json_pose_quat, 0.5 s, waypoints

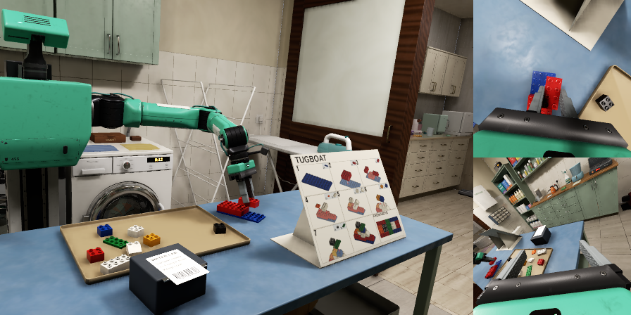R 569 -208 227, 83 48 -27, 39 -86 -33, 110. L 608 536 75, 32 13 -94, 39 -92 0, 31. Base. Camera 1438 -189 431, -77 61 -20, 61 79 8
{"right": {"position": [0.569, -0.208, 0.227], "rotation": [0.256, -0.793, -0.070, -0.548], "gripper": 0.110}, "left": {"position": [0.608, 0.536, 0.075], "rotation": [0.034, -0.964, -0.196, -0.174], "gripper": 0.031}, "base": [0.000, 0.000, 0.000]}

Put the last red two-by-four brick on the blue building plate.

{"right": {"rotation": [0.256, -0.793, -0.070, -0.549]}, "left": {"position": [0.610, 0.563, 0.060], "rotation": [0.040, -0.959, -0.217, -0.176], "gripper": 0.000}}
